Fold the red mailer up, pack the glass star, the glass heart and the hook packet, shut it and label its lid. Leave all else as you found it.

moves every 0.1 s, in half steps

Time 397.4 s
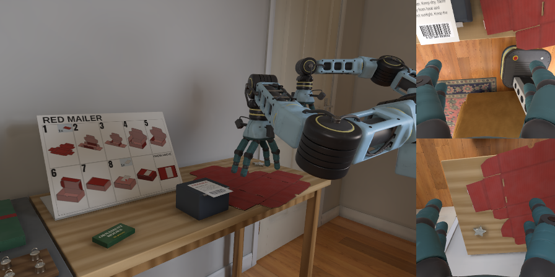C510 R593529527500600500420500440112t519434631i519566631m481566631r481434631e669475524 L536551439500600500580500560112t519566631i519434631m481434631r481566631e553521369

R504498500 L502498500
hold
hold
hold
hold
R502500500
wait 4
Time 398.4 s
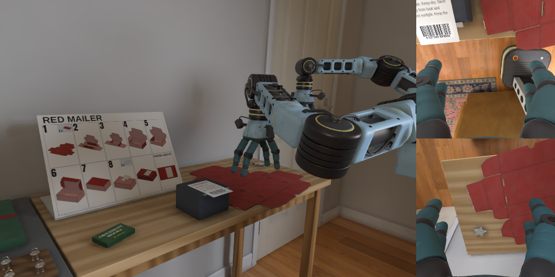C510 R592529527500600500420500440112t519434631i519566631m481566631r481434631e669476524 L535551439500600500580500560112t519566631i519434631m481434631r481566631e553520369

B503500506
B509499520
L502500500 B517499539
B524499554
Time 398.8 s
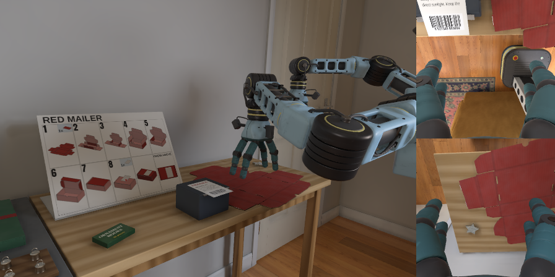C510 R586529526500600500423500436112t519434631i519566631m481566631r481434631e662476527 L534551434500600500577500564112t519566631i519434631m481434631r481566631e555520365

B528499562
B527499561
B523500553
B516500537
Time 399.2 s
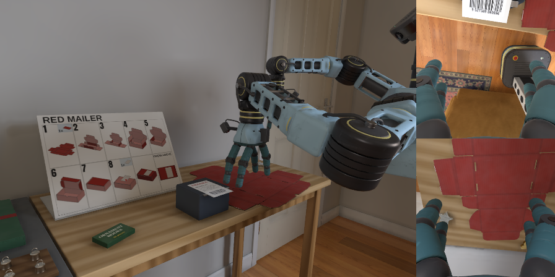C510 R562530519500600500436500423112t519434631i519566631m481566631r481434631e639476533 L527551419500600500564500577112t519566631i519434631m481434631r481566631e560521356

B507500517
hold
hold
hold
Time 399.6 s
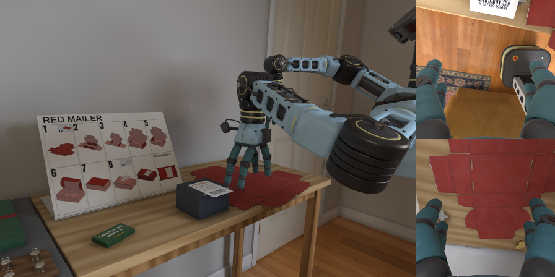C510 R561529517500600500437500422112t519434631i519566631m481566631r481434631e636475534 L527551418500600500563500578112t519566631i519434631m481434631r481566631e562521354

hold
hold
hold
hold
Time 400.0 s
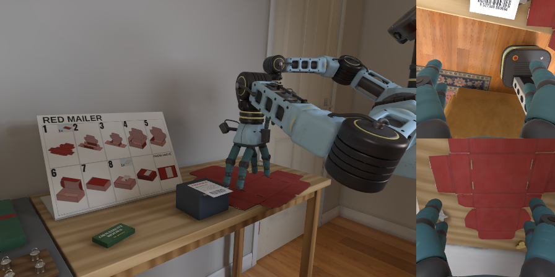C510 R560529518500600500437500422112t519434631i519566631m481566631r481434631e635476534 L527551418500600500563500578112t519566631i519434631m481434631r481566631e562521354

hold
R502502494496496500500
R498510476486490503500
R492520448469478509500e497514510
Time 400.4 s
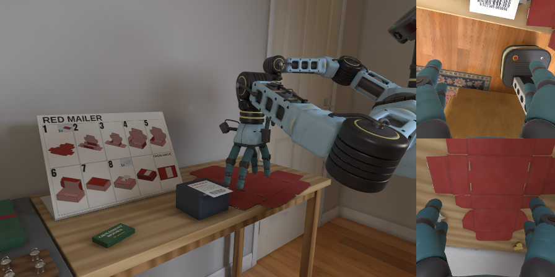C510 R560530515500600496440497420112t519434631i519566631m481566631r481434631e635476534 L527551418500600500563500578112t519566631i519434631m481434631r481566631e562521354

R487526417451466516500e499522518
R481524385432458526500e500530524
R475512360415454539500e503542534
R469490344400456552500e503550540
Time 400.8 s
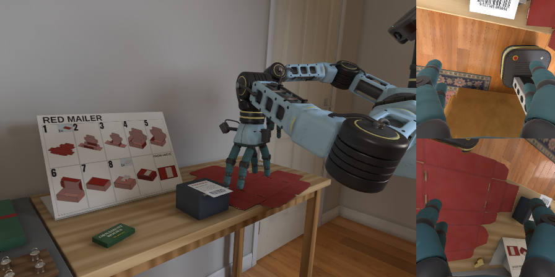C510 R556534496491591459462459417112t519434631i519566631m481566631r481434631e635480537 L527551418500600500563500578112t519566631i519434631m481434631r481566631e562521354

R462460347391468567500e508560548
R449430368388488577500e512568551
R434412409392514581500e516578553
R419414464404544578500e524586554
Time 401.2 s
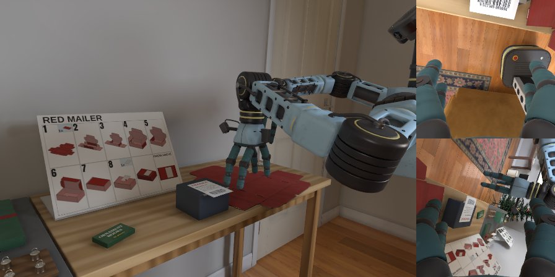C510 R547522473467542416496410456112t519434631i519566631m481566631r481434631e637489544 L527551418500600500563500578112t519566631i519434631m481434631r481566631e562521354

R405430522432570572500e526582548
R401454570465588561500e527576542
R412486607497598542500e525570534
R434522628522600520500e526566530
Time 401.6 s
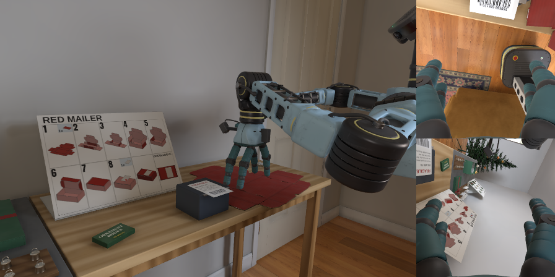C510 R530515484424509436512405473112t519434631i519566631m481566631r481434631e640501551 L527551418500600500563500578112t519566631i519434631m481434631r481566631e562521354

R467560637540594497500e530558528
R501592634554582474500e526556522
R530606626563566455500e524548518
R554612620565552441500e519540513
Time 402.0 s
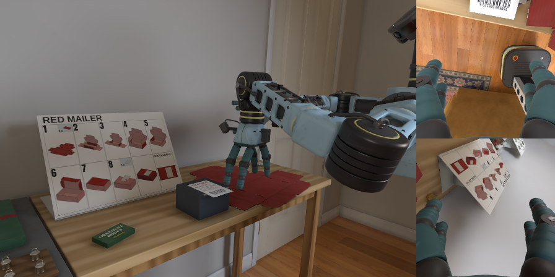C510 R528528506407531481483417447112t519434631i519566631m481566631r481434631e645509555 L527551418500600500563500578112t519566631i519434631m481434631r481566631e562521354

R575616614564538429500e515528509
R593618603562524419500e510526505
R607610586553510415500e508524503
R612594567544498418500e508520503
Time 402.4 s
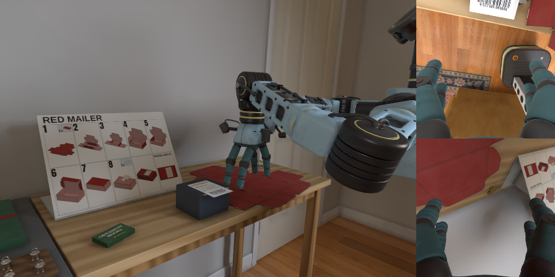C510 R543548524428569509447453429112t519434631i519566631m481566631r481434631e648514557 L527551418500600500563500578112t519566631i519434631m481434631r481566631e561521354

R608574547534492425500e508514503
R597556534525488436500e504510502
R578538522518488448500e498508498
R557526513511492463500e498508498
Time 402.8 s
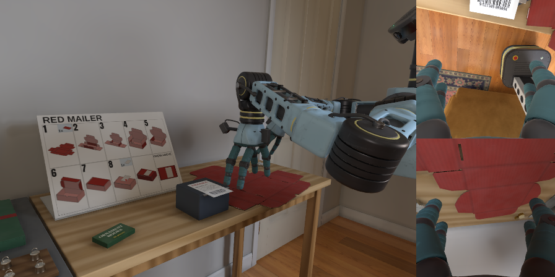C510 R558557529454587516441483421112t519434631i519566631m481566631r481434631e650517558 L527551418500600500563500578112t519566631i519434631m481434631r481566631e562521354

R535512507506494477500
hold
hold
hold
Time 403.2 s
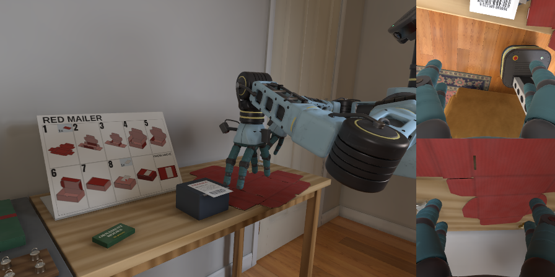C510 R561559530459590517442489419112t519434631i519566631m481566631r481434631e650517558 L527551418500600500563500578112t519566631i519434631m481434631r481566631e562521354

hold
hold
hold
R504498502
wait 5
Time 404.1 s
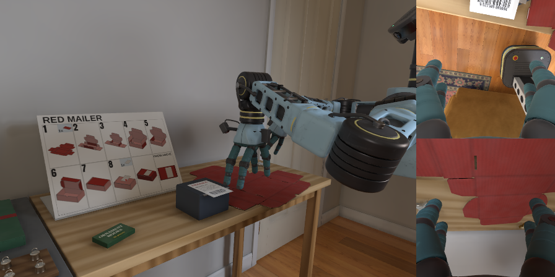C510 R561559530460590517442489419112t519434631i519566631m481566631r481434631e650517558 L527551418500600500563500578112t519566631i519434631m481434631r481566631e562521354

L504498502500506500500
L504498506500514500500
L507498511502526500500e494498504
L509496517502536500500e489500511
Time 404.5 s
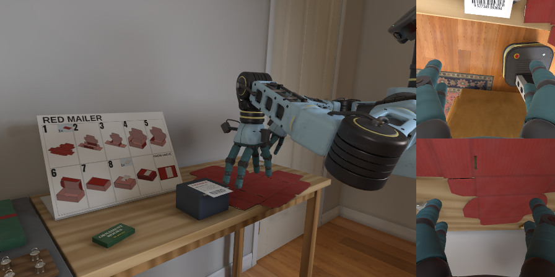C510 R561559530460590517442489419112t519434631i519566631m481566631r481434631e650517558 L527551418501600500568500574112t519566631i519434631m481434631r481566631e561520354

L514496523504548500500e489502511
L516494527504560500500e489496509
L518494529504570500500e489496509
L519492531504580502500e485494515
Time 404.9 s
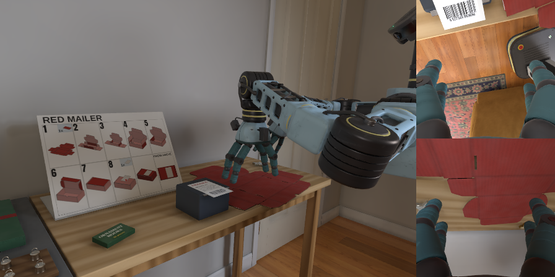C510 R561558530460590517442489419112t519434631i519566631m481566631r481434631e650517558 L530551423501600502589498545112t519566631i519434631m481434631r481566631e559520356

L521490532504588502500e483494517
L521488534504596502500e483490515
L523488532504602502500e483488515
L524486530504606504500e485486515
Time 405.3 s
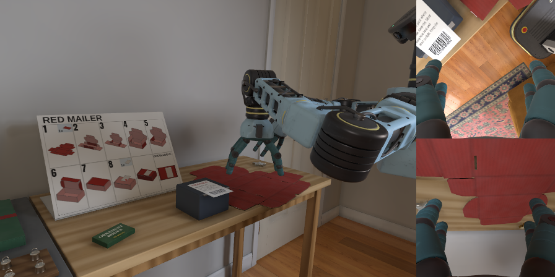C510 R561559530460590517442489419112t519434631i519566631m481566631r481434631e650517558 L533549429501600503600499492112t519566631i519434631m481434631r481566631e557518359

L524486526502610504500e485482513
R504498500 L524486524500612504500e485482513
L522486520500614504500e487480511
L521486516500614504500e491478509
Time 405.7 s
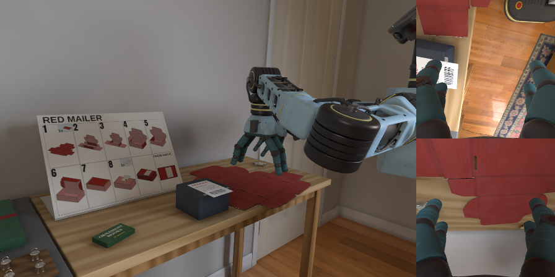C510 R561559530460590517442489419112t519434631i519566631m481566631r481434631e650517558 L536547433501600503575501434112t519566631i519434631m481434631r481566631e555515361

Re500496502 L521486512500612504500e494476506
Re500496502 L521488508498610504500e494476504
Re500498502 L519488507498606504500e496478504
Re500498502 L518490503498600502500e498478502
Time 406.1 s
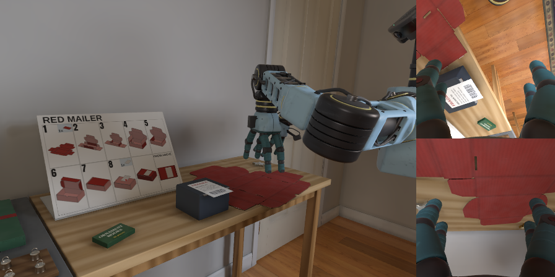C510 R561559530460590517442489419112t519434631i519566631m481566631r481434631e650516558 L539545434500600502523502403112t519566631i519434631m481434631r481566631e554511361

Re500498502 L516490501498594502500e500480500
Re500498502 L516492499498588502500e502482500
Re500498502 L514492497498582500500e502484500
Re498510500 L514492497498574500500e504488500
